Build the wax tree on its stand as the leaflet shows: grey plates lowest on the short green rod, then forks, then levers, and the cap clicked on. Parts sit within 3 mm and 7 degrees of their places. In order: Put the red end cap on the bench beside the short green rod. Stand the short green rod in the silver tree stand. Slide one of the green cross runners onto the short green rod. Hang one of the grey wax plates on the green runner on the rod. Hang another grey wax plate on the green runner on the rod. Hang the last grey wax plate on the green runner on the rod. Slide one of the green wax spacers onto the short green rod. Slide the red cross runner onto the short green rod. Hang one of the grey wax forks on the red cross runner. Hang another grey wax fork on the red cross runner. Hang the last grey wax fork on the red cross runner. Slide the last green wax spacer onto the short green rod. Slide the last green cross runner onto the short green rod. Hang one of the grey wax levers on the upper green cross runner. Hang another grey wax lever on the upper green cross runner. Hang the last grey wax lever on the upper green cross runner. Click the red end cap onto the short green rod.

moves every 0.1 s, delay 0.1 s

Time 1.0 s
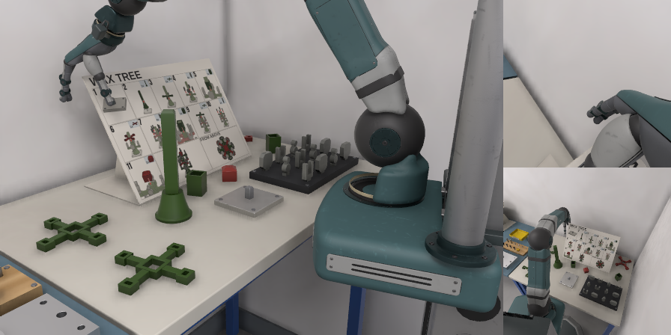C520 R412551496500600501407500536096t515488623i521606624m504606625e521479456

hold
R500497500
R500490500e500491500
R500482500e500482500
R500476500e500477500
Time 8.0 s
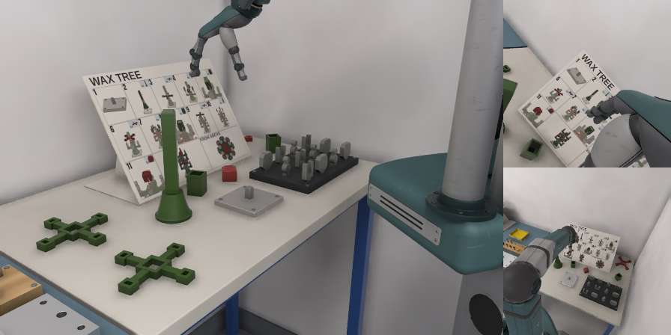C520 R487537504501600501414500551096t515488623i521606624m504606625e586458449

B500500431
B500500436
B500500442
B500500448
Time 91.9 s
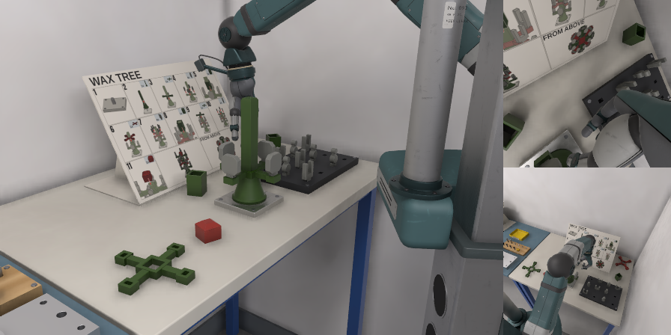C520 R493576508489576436541562567016t515525625i515569625m507544574e557483474

hold
hold
B500500497
B500500485
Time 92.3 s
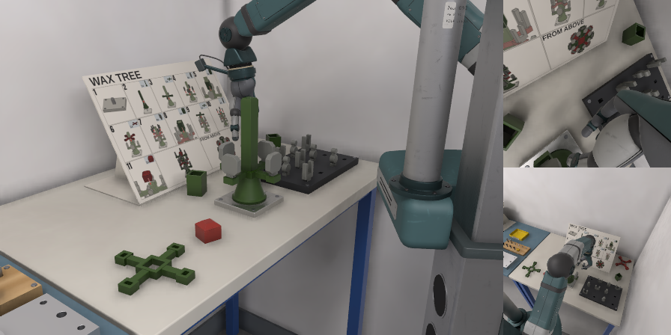C520 R493576508489576436541562567016t515525625i515569625m507544574e558482474

B500500468
R501500501 B500500456
B500500456
B500500468
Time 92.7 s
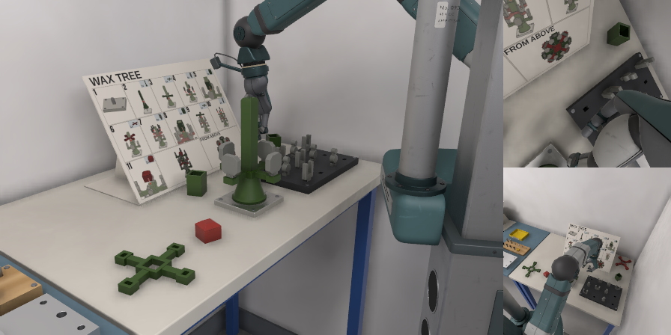C520 R502576518483576437547562563016t515525625i515569625m507544574e561482477

hold
R499500499500499500500
hold
hold
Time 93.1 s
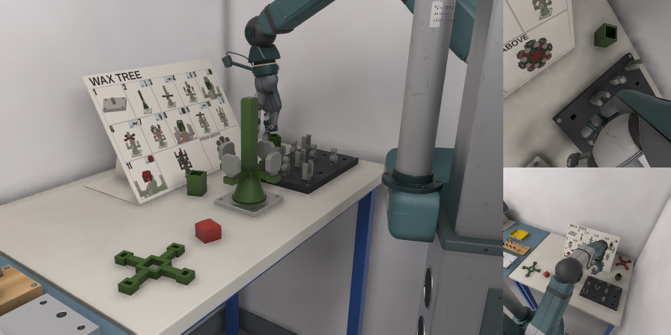C520 R505576522481576438549562561016t515525625i515569625m507544574e565483480

hold
R500494500
R500486500
R501474500
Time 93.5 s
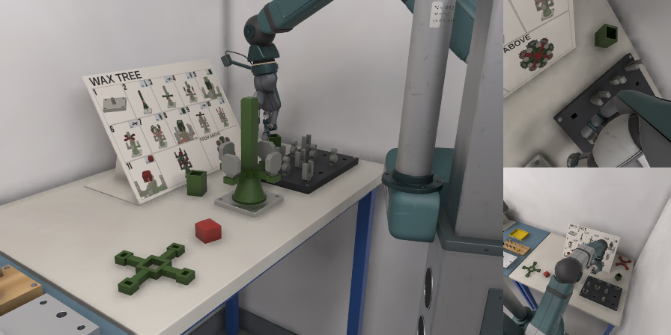C520 R505574522481576438548563561016t515525625i515569625m507544574e565482479

R501463500
R500452500
R500446500
R500444500
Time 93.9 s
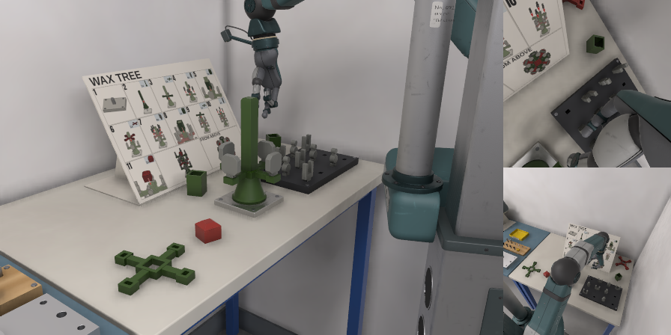C520 R505558522481576438548562561016t515525625i515569625m507544574e568478477

R501446500
R501453500
R500463501
R500479501
